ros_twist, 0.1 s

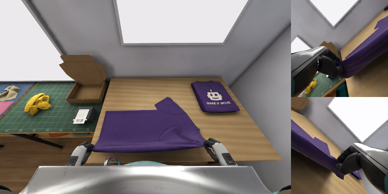R 220 -315 140, 42 0 -91, 91 2 42, 0, tips 16 43 122, 20 58 125, 4 57 125. L 212 284 124, 42 0 -91, -91 -1 -42, 0, tips 15 -43 123, 21 -56 126, 3 -53 124. Base. Head 0 52. Camera 115 0 690, 62 0 -79, 0 -100 0

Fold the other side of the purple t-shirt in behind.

right_twist: {linear: {x: 0.001, y: 0.002, z: 0.018}, angular: {x: 0.00, y: 0.00, z: 0.00}}
right_gripper: {position: 0.000}
right_thumb: {thumb_x: 0.000, thumb_y: 0.000, thumb_z: 0.000}
right_index: {index_x: 0.000, index_y: 0.000, index_z: 0.000}
right_middle: {middle_x: 0.000, middle_y: 0.000, middle_z: 0.000}
left_twist: {linear: {x: 0.001, y: -0.002, z: 0.019}, angular: {x: 0.00, y: 0.00, z: 0.00}}
left_gripper: {position: 0.000}
left_thumb: {thumb_x: 0.000, thumb_y: 0.000, thumb_z: 0.000}
left_index: {index_x: 0.000, index_y: 0.000, index_z: 0.000}
left_middle: {middle_x: 0.000, middle_y: 0.000, middle_z: 0.000}
cmd_vel: {linear: {x: 0.000, y: 0.000}, angular: {z: 0.00}}
head: {pan: 0.00, tilt: 0.00}
